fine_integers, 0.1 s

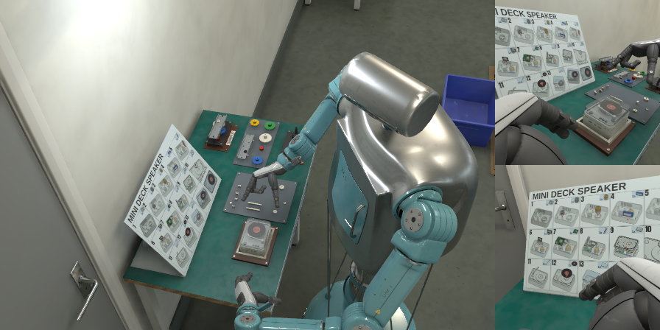R 324 -219 947, 38 64 -66, 86 -51 0, 69, tips 15 -12 123, 16 101 125, 6 44 74. L 398 85 938, -64 -37 -67, -50 86 0, 96, tips 15 12 123, 21 -106 124, 4 -106 125. Base. Camera 556 856 2367, -12 -65 -75, -97 25 -6
32376,-21940,94721,-22083,-12643,-9945,6947,1480,-1190,12309,1550,10144,12509,650,4371,7397,39794,8528,93826,6073,-22412,2677,9600,1514,1194,12311,2122,-10563,12425,408,-10616,12530,0,0,0

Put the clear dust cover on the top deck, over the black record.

done
